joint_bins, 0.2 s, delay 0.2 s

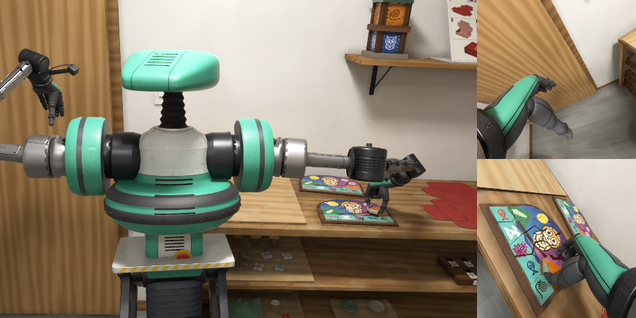R joints 103 103 -112 54 139 -67 -85, 297 -721 46, 2 0 -100, 93 37 2, 27, tips 15 18 124, 14 75 125, 6 45 63, -10 42 56, -22 41 51. L joints 93 88 -50 115 88 -88 27, 447 373 329, 1 0 -100, -100 0 -1, 96, tips 15 12 123, 21 -106 124, 4 -106 125, -13 -107 122, -28 -104 102. Torso joints 215. Base. Camera -942 15 681, 93 -17 -33, -16 -99 5

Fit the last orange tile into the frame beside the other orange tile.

128 127 124 127 131 129 124 30 128 128 128 128 128 128 128 128 128 128 128 128 128 128 128 128 128 128 128 128 128 128 255 128 128 128 128 128 128 128 128 128 128 128 128 128 128 128 128 128 128 128
